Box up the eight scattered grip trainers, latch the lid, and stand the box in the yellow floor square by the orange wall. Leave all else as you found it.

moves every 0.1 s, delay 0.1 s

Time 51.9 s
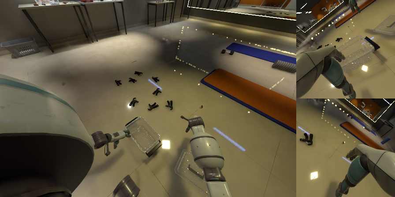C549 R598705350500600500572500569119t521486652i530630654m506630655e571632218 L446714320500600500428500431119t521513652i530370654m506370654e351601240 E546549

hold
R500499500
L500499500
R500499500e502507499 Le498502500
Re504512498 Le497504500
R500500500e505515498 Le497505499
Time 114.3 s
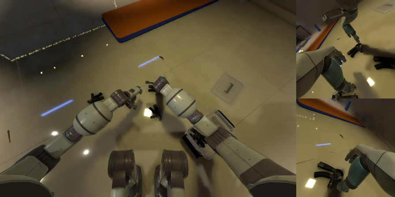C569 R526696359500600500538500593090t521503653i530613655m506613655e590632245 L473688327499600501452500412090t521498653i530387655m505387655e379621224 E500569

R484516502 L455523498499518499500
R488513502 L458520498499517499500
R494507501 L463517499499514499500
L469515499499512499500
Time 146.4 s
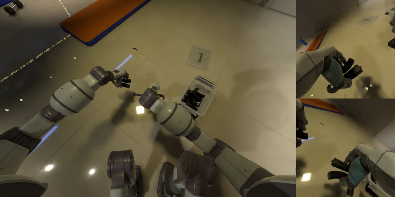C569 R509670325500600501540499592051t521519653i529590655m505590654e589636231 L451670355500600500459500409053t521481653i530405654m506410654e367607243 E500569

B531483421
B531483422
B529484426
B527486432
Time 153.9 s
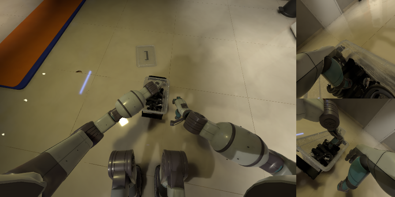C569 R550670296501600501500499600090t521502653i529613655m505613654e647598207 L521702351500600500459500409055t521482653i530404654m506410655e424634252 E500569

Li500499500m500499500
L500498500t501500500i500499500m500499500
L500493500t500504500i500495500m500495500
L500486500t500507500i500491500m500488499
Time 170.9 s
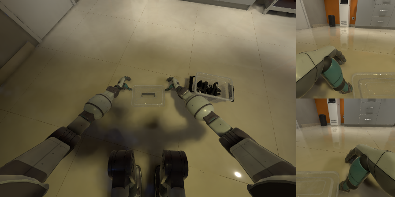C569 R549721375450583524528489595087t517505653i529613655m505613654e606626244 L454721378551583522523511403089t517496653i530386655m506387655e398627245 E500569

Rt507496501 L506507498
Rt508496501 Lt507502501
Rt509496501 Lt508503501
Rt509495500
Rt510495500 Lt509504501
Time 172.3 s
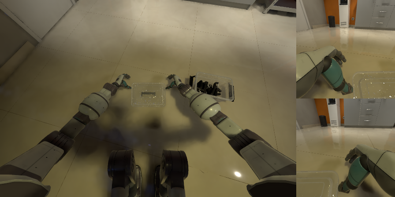C569 R550707374450584523528491596092t518501653i529613655m505613654e616621241 L453706376552583520523508403092t518499653i530386655m506387655e391625240 E500569

R495452497492501505500t516498500 L504454496492498495500t516501501e482489500
R494453492491501505500t516498500 L504454493491498495500t516501500e482489499
R494456486491502507500t516498500 L503456487491498494500t517501500
R493464477492502508500t517498500 L502464478492498492500
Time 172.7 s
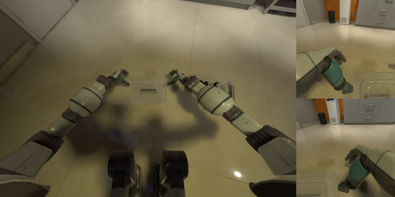C569 R550688372446583514528502596090t519502653i529613655m505613654e630610245 L453688374555583511524497403090t519498653i530386655m506387655e382619240 E500569

R492478467494503509500 L502478467493497491500t517502500
R491494460495503510500 L502493460495496491500t517502500
R491507456496504510500t517496500 L502506456496496491500
R491514456498504509500 L502514455497496491500t518504500
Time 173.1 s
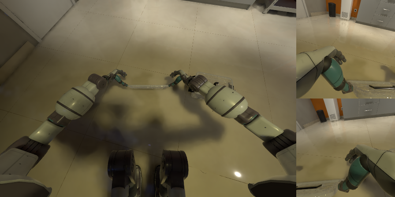C569 R549678360438578508528513595088t520504653i529613655m505613654e639603239 L451677362562578504524486404089t519496653i530386655m506387655e372614232 E500569

R490517455498504509500t518495500e500508461 L502517455498496491500
R490517456499505509500e498508461 L502517456498495491500t518504499
R490517456499505509500e495510459 L502517456498495491500t519504499
R489518455498505509500t518496500e491513458 L503518455498495492500
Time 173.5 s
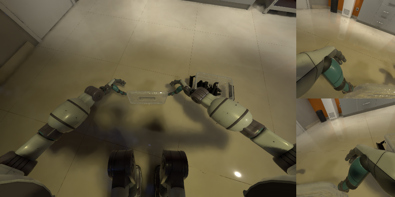C569 R548683342430571507529519594089t520503653i529613655m505613654e642602225 L449683344571571504524481405090t521497653i530386655m506387655e366611218 E500569

R486521454498505508500t517496500e487516454 L504521454498495492500
R485521455499505507500e483519451 L505521454498495492500t513501500
R484521455500506507500e479521449 L505521455499494493500t511500500
R485521457500506508500t515501500 L507521455499495492500t510500501
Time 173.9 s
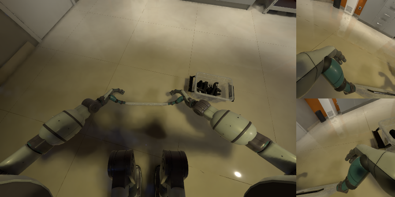C569 R548690324422563506528525593093t523499653i529613655m505613654e644601213 L447689326578562503524475406092t526500653i530386655m506387655e359604208 E500569

R485521457501506510500t515500500 L507521456500495490500t509501501
R485520461502506511500t514499500 L508520462501495489500
R487519468503506511500 L509518469502495489500t510503500e492491515
R487516475503505510500t513497500 L509516477503496490500
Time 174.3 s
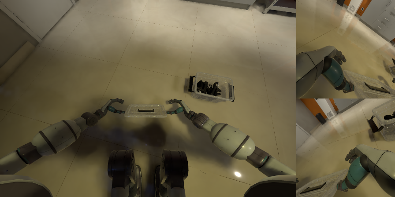C569 R546698307415552509527528592089t524504654i529613655m505613654e642602200 L446697308585552506524471407089t523496654i530386655m506387655e351593209 E500569

R487516478504505510500t511496500 L510518479503496490500t510504500
R486519479504504511500 L510522479503497489500
R485525478503502511500t509495499 L512526478503498488500
R483526482503501510500t508495499 L514527481503499489500t509503500
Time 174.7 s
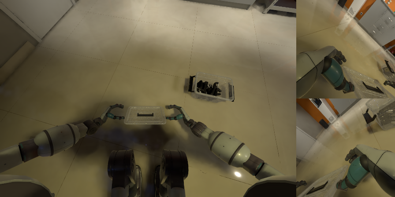C569 R545704297409539513525527593088t526504654i529613655m505613654e639605196 L445704299592539509521472406091t523498654i530386655m506387655e349591219 E500569

R483524486502500508500t506496499 L515525485502500492500
R483520490502500506500t505497500 L515520490501500494500t508500500
R483516494501500504500t504498500 L516516493501499495500t508498500
R482510497501499502500t503499501 L516510496500501497500t508495500
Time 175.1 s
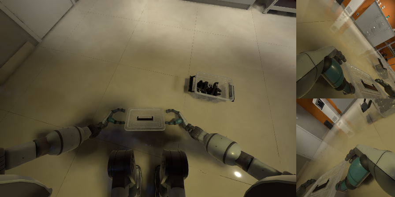C569 R543713291404526510517527595092t526500653i529613655m505613654e636609203 L446713293596526505512473404095t523503653i530386655m506387655e355598225 E500569

R482503501500497501500t503501501 L518504500500503499500t507493501
R482500503500495500500t504503501 L518501503500505501500t506492501
R482499504500494499500t505506501 L519500503500505501500t506492501
R482499503500495499500t506509501 L518500503500504501500t505491501
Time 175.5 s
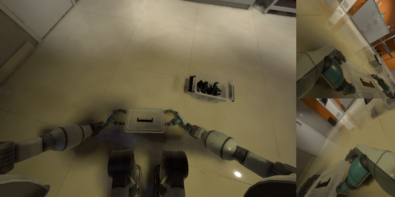C569 R541716290403523501507527596097t522495653i529613655m505613654e635610211 L448716292597523495501473404095t524502653i530386655m506387655e358600231 E500569

R484498502500496499500t506510502 L517499502500503501500t506491501
R485494500501499499500t504507502 L516494499501501501500t505490501
R486488498502500500500t501509501i500497500m501498501 L516488497503500500500t504489501
R486479497504501500500t500512501i500495500m501496501 L516479497505500499500t504489501
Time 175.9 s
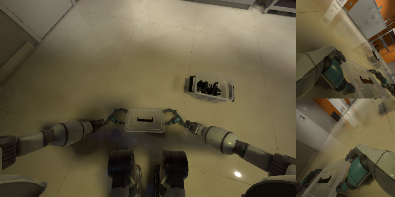C569 R539715291403525493499526597097t522496653i529613655m504614653e637609217 L449715293596525488495474404094t524501653i530386655m505386653e358599235 E500569

R487471497507501501500t501516501i500493500m502495501 L516471496506499498500
R489462495509500501500 L517462494508499498500t504489502
R491456494510500502500t504513501i500498500m502495501 L520456491509499498500m501503502e486485483
R493453492511500502500t505509501i500502500m502497501 L522454488510499498500t505489501m501504502
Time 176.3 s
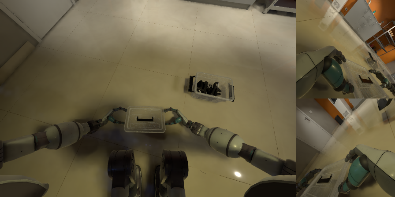C569 R540705290404527495500518598089t516500653i529606655m504614653e642604212 L449704292596527491496483402093t521499653i530386655m505384654e352593230 E500569

R495454490511500503500t506507501i500504500 L523455486510499497500t504493501m501502502
R495457490510499503500t506505501 L524458486510499497500t502495501i500503501m501503501
R494462490509499503500t506504501i500503500m502499501 L523462488509499497500t501493500i500505500m501504500
R493468491508499503500t506503501i500502500m502499502 L521468489507499497500
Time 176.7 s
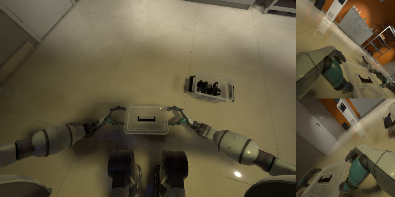C569 R543687287404528497498504600089t515502652i529609655m504613653e649595204 L452687288596528496497497400091t520497653i530387655m504384654e345585222 E500569

R493474492507500503500i500502500 L520474491506500497500t503490501i500504500m502503501
R492479494505500503500t507502501 L518479493505500497500t504491501i500501500m502504501
R491484495503499503500 L517484494504500497500t504494501i500499500
R489491496i500501500m501500501 L516490496t505495501i500497500
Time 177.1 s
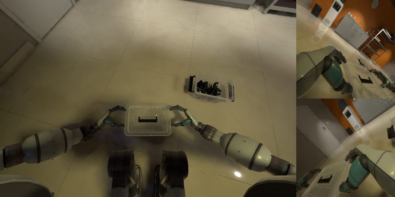C569 R545676285404528500498493600090t514501652i529611655m505613653e653589199 L455676285596528500498505400089t517498653i530392655m504384653e342580218 E500569

Lt504496501m502503501
R487498498 Lt504496501i500498500
Li500498500
Rt507503501m501501502
B501498500
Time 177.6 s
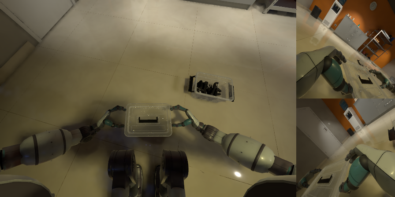C569 R546675284404528500498492600091t514501652i529612655m505612653e653587199 L455674284596528500498507400092t517500653i530389655m504386653e342580217 E500569

Lt505494501i500501500m502502502 B502496499
Lt505493501 B504492497
B507489495
B509485494
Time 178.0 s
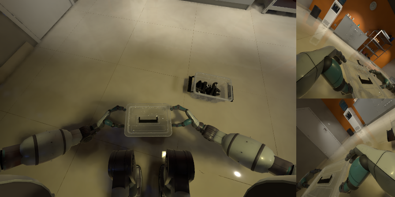C569 R546675284404528500498492600091t514500652i529612655m505612653e653588199 L456674284596527501499507400092t517500653i530389655m504386653e342580216 E500569

B510482494
B511479493
Lt504494501 B513476492
B515473490
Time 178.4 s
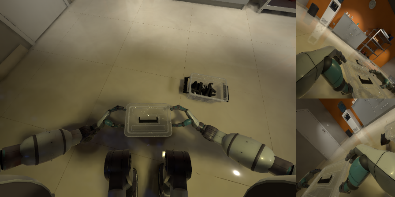C569 R546675284404528500498492600091t514500652i529612655m505612653e652588199 L455674284596528501499507400092t517500653i530389655m504386653e341580216 E500569

B517470490
B518468489
B519466488
B519464487
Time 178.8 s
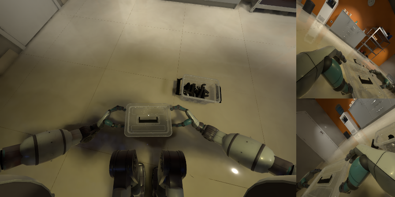C569 R546675284404528500498492600091t514500652i529612655m505612653e652587199 L455674284596528501499507400092t517500653i530389655m504386653e340580215 E500569

B520463487
B521461487
B522460486
B523459485
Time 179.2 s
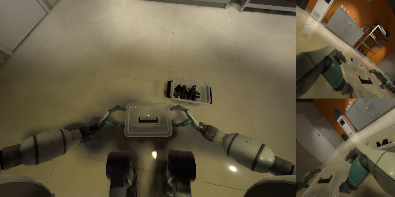C569 R546675284404528500498492600091t514500652i529612655m505612653e651587199 L456674284596527501499507400092t517500653i530389655m504386653e340580215 E500569

B523459485
B523459486
B522459486
B522459486
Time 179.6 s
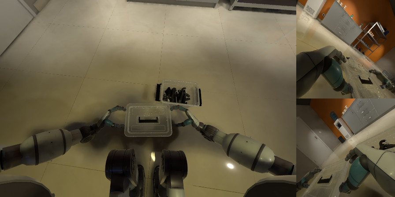C569 R546675284404528500498492600091t514500652i529612655m505612653e651587198 L455674284596528501499507400092t517500653i530389655m504386653e340580215 E500569

B522460485
B521461486
B521463487
B520464488
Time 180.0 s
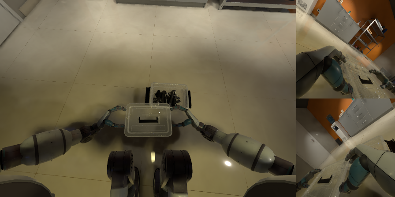C569 R546675284404528500498492600091t514500652i529612655m505612653e651587198 L455674284596528501499507400092t517500653i530389655m504386653e340580215 E500569

B519466488
B517468488
B516470489
B515473490
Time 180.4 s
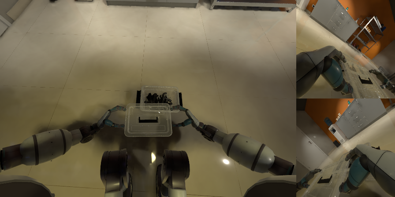C569 R546675284404528500498492600091t514500652i529612655m505612653e652587199 L455674284596528501499507400092t517500653i530389655m504386653e340580215 E500569

B514476492
B512479493
B510482494
B508485494
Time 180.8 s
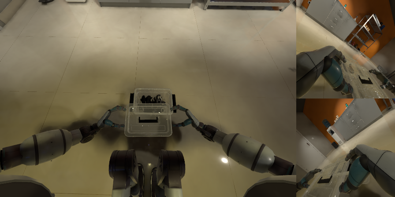C569 R546675284404528500498492600091t514500652i529612655m505612653e652587199 L455674284596528501499507400092t517500653i530389655m504386653e341580216 E500569

B507488496
B505491497
hold
hold
